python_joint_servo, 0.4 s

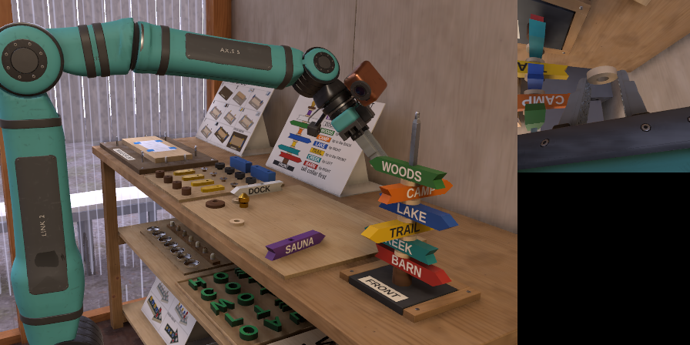R joints 19 -7 105 -32 53 53, 632 -295 1034, 34 -56 -75, 86 51 0, 34. Camera -241 -982 1288, 61 75 -26, 78 -62 1
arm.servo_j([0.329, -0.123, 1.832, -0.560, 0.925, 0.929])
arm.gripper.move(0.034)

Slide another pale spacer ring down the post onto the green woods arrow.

arm.servo_j([0.510, -0.135, 1.641, -0.336, 0.982, 0.528])
arm.gripper.move(0.000)
